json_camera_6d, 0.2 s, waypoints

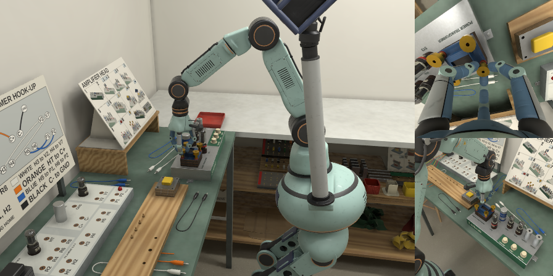R -98 46 1530, 1 91 42, -91 18 -36, 18, tips 0 -18 146, 14 9 146, -14 8 146. Base. Camera 1668, -1 -91 -42
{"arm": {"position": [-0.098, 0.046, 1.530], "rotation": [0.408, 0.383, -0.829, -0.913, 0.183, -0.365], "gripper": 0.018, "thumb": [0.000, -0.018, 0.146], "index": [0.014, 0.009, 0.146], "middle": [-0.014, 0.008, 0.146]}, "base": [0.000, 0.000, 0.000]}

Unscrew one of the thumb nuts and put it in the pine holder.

{"arm": {"position": [-0.098, 0.046, 1.530], "rotation": [0.783, 0.255, -0.567, -0.622, 0.339, -0.706], "gripper": 0.004, "thumb": [0.000, -0.006, 0.140], "index": [-0.001, -0.002, 0.137], "middle": [0.000, -0.001, 0.137]}, "base": [0.000, 0.000, 0.000]}
